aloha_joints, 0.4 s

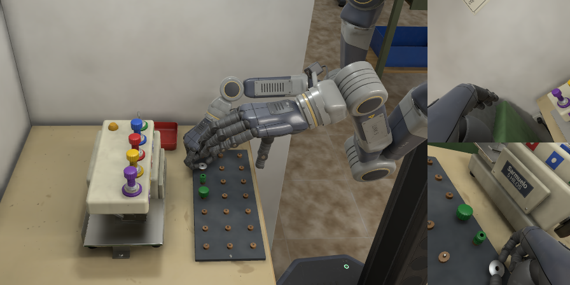R joints 44 6 -37 81 31 -58 -40, 470 -185 779, -4 10 -99, 90 43 0, 10, tips 18 29 107, 18 63 108, 6 44 67, -10 40 59, -22 40 53. L joints -55 28 60 136 -9 -84 -22, 467 191 1137, 47 0 -88, -88 -1 -47, 96, tips 15 12 123, 21 -106 124, 4 -106 125, -13 -107 122, -28 -104 102. Torso joints 668. Base. Camera 610 819 1661, -13 -78 -62, -99 14 4
[-0.968, 0.495, 1.050, 2.371, -0.160, -1.470, -0.380, 1.00, 0.015, 0.012, 0.123, 0.021, -0.106, 0.124, 0.004, -0.106, 0.125, -0.013, -0.107, 0.122, -0.028, -0.104, 0.102, 0.761, 0.101, -0.639, 1.408, 0.547, -1.014, -0.698, 0.10, 0.018, 0.029, 0.107, 0.018, 0.063, 0.108, 0.006, 0.044, 0.067, -0.010, 0.040, 0.059, -0.022, 0.040, 0.053, 0.668, 0.000, 0.000, 0.000]

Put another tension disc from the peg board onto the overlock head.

[-0.968, 0.495, 1.050, 2.371, -0.160, -1.470, -0.380, 1.00, 0.015, 0.012, 0.123, 0.021, -0.106, 0.124, 0.004, -0.106, 0.125, -0.013, -0.107, 0.122, -0.028, -0.104, 0.102, 0.756, 0.111, -0.630, 1.524, 0.520, -1.124, -0.631, 0.00, 0.017, 0.034, 0.104, 0.019, 0.056, 0.105, 0.006, 0.045, 0.063, -0.010, 0.042, 0.057, -0.022, 0.042, 0.051, 0.668, 0.000, 0.000, 0.000]
